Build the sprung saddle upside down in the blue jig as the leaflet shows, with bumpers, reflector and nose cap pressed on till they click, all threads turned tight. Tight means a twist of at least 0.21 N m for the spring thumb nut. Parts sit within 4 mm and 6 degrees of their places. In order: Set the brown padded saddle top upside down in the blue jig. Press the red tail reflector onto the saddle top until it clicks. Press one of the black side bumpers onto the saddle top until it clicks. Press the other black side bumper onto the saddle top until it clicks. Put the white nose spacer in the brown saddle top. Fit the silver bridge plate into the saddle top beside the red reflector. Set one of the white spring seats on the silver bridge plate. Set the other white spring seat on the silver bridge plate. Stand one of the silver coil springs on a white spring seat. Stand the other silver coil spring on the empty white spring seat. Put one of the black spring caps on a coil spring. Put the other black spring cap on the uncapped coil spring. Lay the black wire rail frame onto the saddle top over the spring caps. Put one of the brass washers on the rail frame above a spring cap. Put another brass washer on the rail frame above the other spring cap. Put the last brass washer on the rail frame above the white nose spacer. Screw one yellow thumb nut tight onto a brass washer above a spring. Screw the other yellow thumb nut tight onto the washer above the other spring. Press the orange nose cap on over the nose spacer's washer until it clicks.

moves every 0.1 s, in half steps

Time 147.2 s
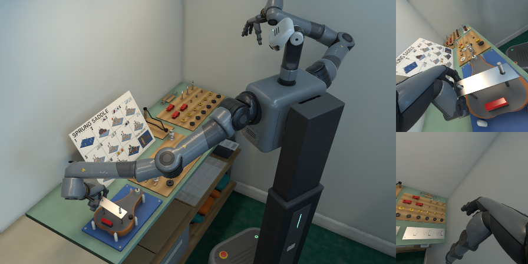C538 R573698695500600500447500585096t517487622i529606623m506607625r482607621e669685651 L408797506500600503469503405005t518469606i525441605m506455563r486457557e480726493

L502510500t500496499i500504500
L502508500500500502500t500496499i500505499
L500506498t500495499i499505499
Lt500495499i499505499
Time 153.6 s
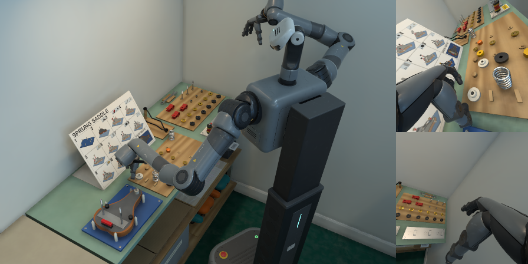C538 R574698695500600500447500585096t517487622i529606623m506607625r482607621e669685651 L435814570501600500505500400029t517485608i527422609m506457575r487460567e497745490

L502510502
hold
L500500500
hold
hold
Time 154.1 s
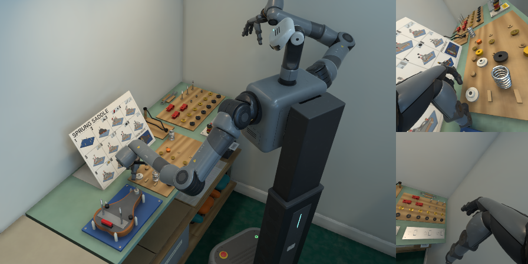C538 R573698695500600500447500585096t517487622i529606623m506607625r482607621e669685651 L435816571501600500504500400029t517485608i527422609m506457575r487460567e497746490

L510510501500498500500
L520520501
L520522499
L512518500
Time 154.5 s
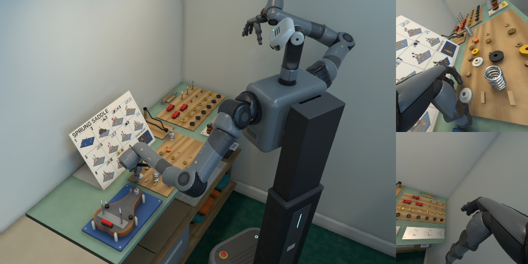C538 R574698695500600500447500585096t517487622i529606623m506607625r482607621e669685651 L439820571501600500505500400029t517485608i527422609m506457575r487460567e499747490

L504516501
L500516500
hold
hold
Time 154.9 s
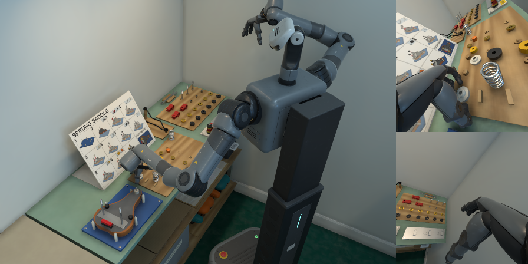C538 R573698695500600500447500585096t517487622i529606623m506607625r482607621e669685651 L439822571501600500505500400029t517485608i527422609m506457575r487460567e500748490

L500500500
Lt500495500i500505500
hold
Li500505500
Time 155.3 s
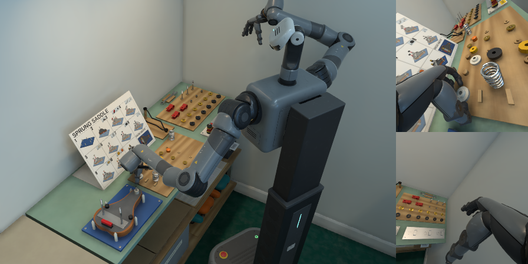C538 R573698695500600500447500585096t517487622i529606623m506607625r482607621e669685651 L439822571501600500505500400023t517481608i526426609m506457575r487460567e500748490

Lt500497500i500505500
Lt500497500i500505500
Li500505500
Lt500499500i500501500
Lt500499499i500503499m500500499r500500499
